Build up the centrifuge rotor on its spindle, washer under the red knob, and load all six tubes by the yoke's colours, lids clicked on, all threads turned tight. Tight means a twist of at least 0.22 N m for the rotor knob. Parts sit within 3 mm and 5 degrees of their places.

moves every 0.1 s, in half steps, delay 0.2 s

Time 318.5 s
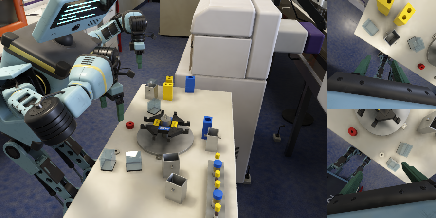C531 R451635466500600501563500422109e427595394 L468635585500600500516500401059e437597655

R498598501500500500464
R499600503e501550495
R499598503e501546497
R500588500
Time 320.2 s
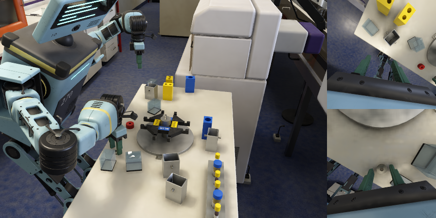C531 R452678465500600499562499421044e428619393 L468635585499600500516500401059e437597655

R500502500500500500480
hold
hold
hold
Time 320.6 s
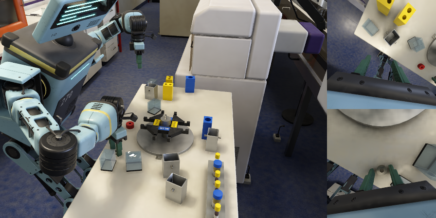C531 R452680465499600499562500421033e428620393 L468635585500600500516500401059e437597655

hold
R502502499500500500493
hold
R500502500500500500504
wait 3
R503482501
R509464504
R531446514e522464515
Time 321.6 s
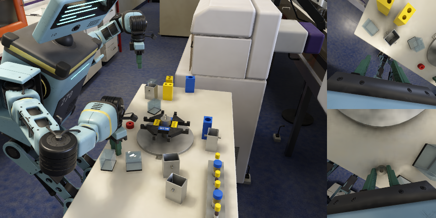C531 R452680465499600499562500421029e428620393 L468635585500600500516500401059e437597655

R554440524
R571440535
R580446539
R583448540
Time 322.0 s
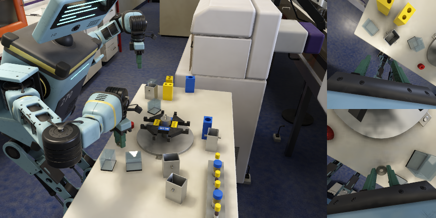C531 R456672467500600499562500421029e432614396 L468635585500600500516500401059e437597655

R584448537499500498500
R585448539
R583448540
R583448540e537464568
